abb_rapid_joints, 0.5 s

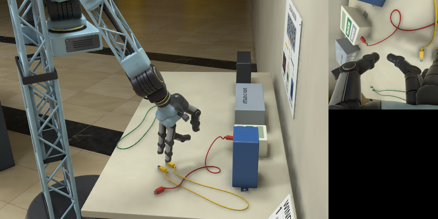R joints 100 59 26 104 28 26 64, 334 -604 904, 56 10 -82, -82 -7 -57, 18, tips 0 -22 176, 30 125 157, 0 20 178, -30 122 159. Torso joints 652. Base. Camera -224 -1783 1579, 33 85 -41, 92 -39 -5
MoveAbsJ [99.7,58.9,26.5,103.6,28.3,26.2,63.6], vmax, fine, tool0;
g_MoveTo 18.3;
Set_thumb [0.0,-21.9,175.7];
Set_index [30.3,124.6,156.9];
Set_middle [0.0,19.7,178.3];
Set_ring [-30.3,122.1,159.4];
Set_torso [652.2];
Set_base [0.0,0.0,0.0];

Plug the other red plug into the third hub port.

MoveAbsJ [87.5,56.8,13.4,94.1,9.9,38.3,58.3], vmax, fine, tool0;
g_MoveTo 19.1;
Set_thumb [0.0,-22.4,175.8];
Set_index [30.3,124.8,156.7];
Set_middle [0.0,20.0,178.4];
Set_ring [-30.3,125.1,156.5];
